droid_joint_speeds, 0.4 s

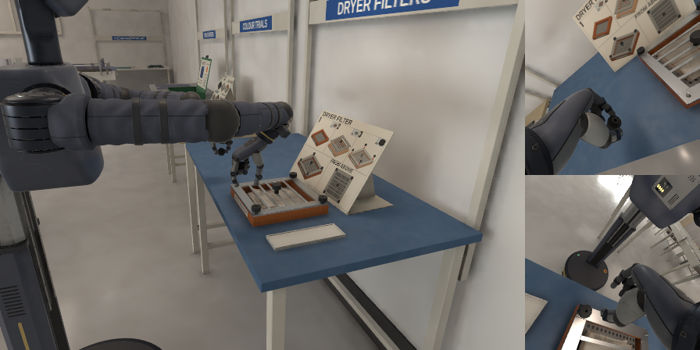R joints 88 7 -97 54 123 -106 -126, 524 -39 1001, 0 0 -100, -100 9 0, 27, tips 14 17 124, 15 76 125, 6 43 74, -10 41 65, -22 39 60. L joints 51 71 -56 116 49 -68 53, 528 335 990, 0 0 -100, -100 -10 0, 14, tips 15 -27 124, 15 -67 125, 7 -44 67, -10 -41 60, -21 -40 54. Torso joints 748. Base. Camera 267 -964 1388, 29 89 -36, 95 -31 0

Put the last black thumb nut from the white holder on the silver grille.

[-0.01, -0.02, 0.00, -0.05, 0.00, -0.01, -0.03, 0.71, 0.000, 0.000, 0.000, 0.000, 0.000, 0.000, 0.000, 0.000, 0.000, 0.000, 0.000, 0.000, 0.000, 0.000, 0.000, 0.01, -0.02, 0.00, -0.02, 0.00, -0.01, -0.01, 1.00, 0.000, 0.000, 0.000, 0.000, 0.000, 0.000, 0.000, 0.000, 0.000, 0.000, 0.000, 0.000, 0.000, 0.000, 0.000, 0.000, 0.080, 0.000, 0.000]
